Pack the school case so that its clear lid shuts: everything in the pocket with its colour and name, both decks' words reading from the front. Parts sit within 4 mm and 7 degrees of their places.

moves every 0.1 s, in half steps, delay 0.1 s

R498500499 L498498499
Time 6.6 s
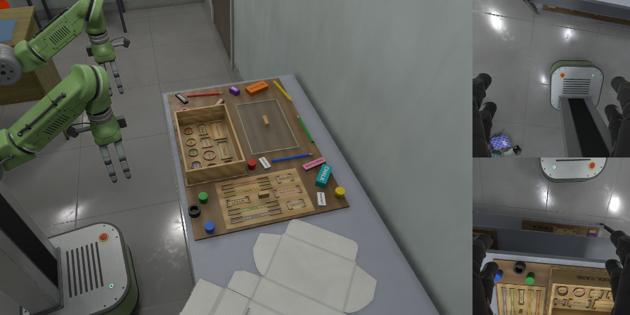C548 R409681413500600500464500593126t518426647i518574647m482574647r482426647e347646376 L384681505500600500536500407126t518574647i518426647m482426647r482574647e320645473

B503499503
B511495510
B521491519
B532486528
B541483536
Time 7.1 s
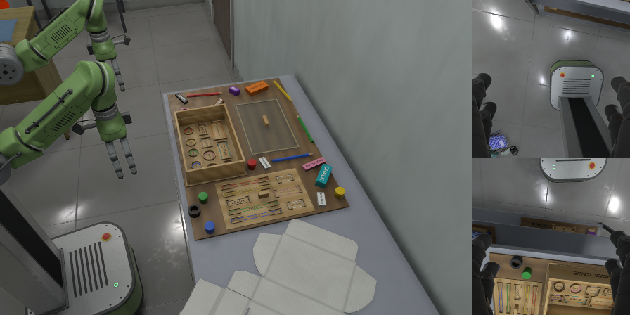C548 R413680416501600500460500592126t518426647i518574647m482574647r482426647e353646377 L386680507501600500540500408126t518574647i518426647m482426647r482574647e323645473

L513504500 B548480542
B553479547
B556478550
R497498501 B557478551
B556478550
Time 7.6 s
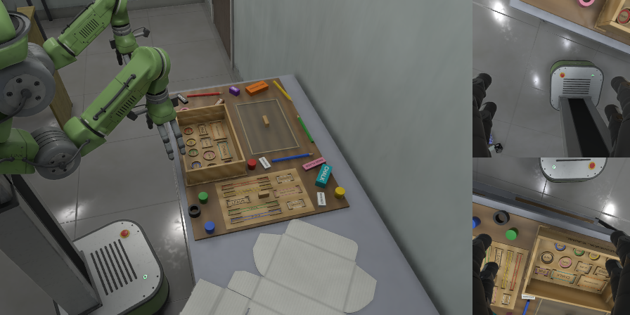C548 R447681437500600500444500583126t518426647i518574647m482574647r482426647e394646388 L402681521500600500556500417126t518574647i518426647m482426647r482574647e346645475

B552479547
B546481542
B539484535
B531487527
B521491519
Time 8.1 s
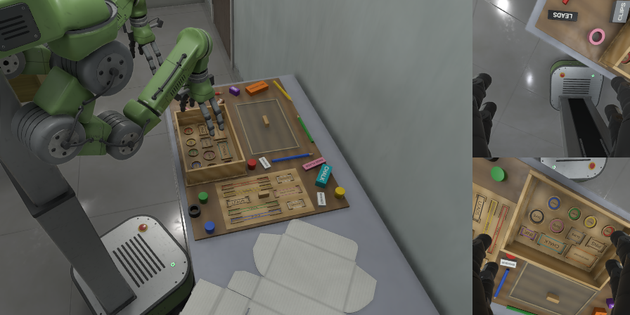C548 R467681456499600500433500574126t518426647i518574647m482574647r482426647e419646399 L411681533500600500567500426126t518574647i518426647m482426647r482574647e360645479

B510496509
hold
hold
hold
hold
